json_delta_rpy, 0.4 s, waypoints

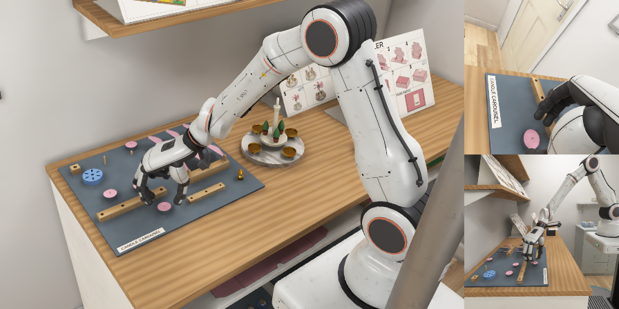R 611 199 57, 2 1 -100, 66 75 2, 52, tips 21 30 177, 34 103 178, 9 103 178, -14 58 94, -30 55 85. Base. Camera -215 617 898, 63 -49 -60, -59 -80 4

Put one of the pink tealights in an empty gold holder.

{"arm": {"position": {"x": 0.9, "y": -2.3, "z": -26.4}, "rotation": {"roll": 1.0, "pitch": -0.1, "yaw": -0.3}, "thumb": {"thumb_x": 0.1, "thumb_y": 0.1, "thumb_z": 0.0}, "index": {"index_x": -0.1, "index_y": -0.5, "index_z": 0.7}, "ring": {"ring_x": -0.1, "ring_y": 0.1, "ring_z": 0.2}, "little": {"little_x": 0.5, "little_y": 0.0, "little_z": -0.1}}, "base": {"forward": 0.0, "left": 0.1, "turn_left": 0.0}}
